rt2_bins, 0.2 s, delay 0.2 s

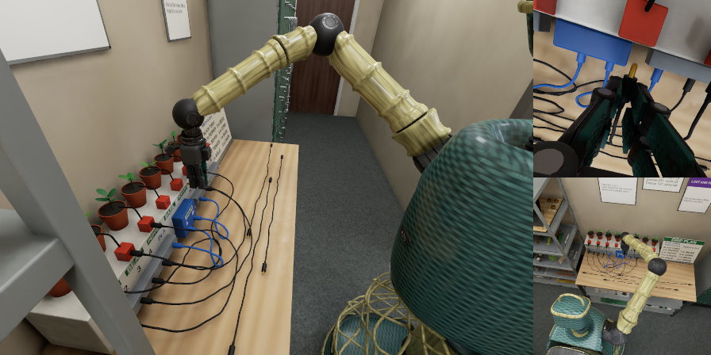R 813 -128 183, 0 0 -100, 5 -100 0, 13. Base. Camera 488 494 652, 13 -82 -55, -98 -17 3

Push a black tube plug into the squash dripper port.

0 133 131 126 128 128 128 254 128 128 128
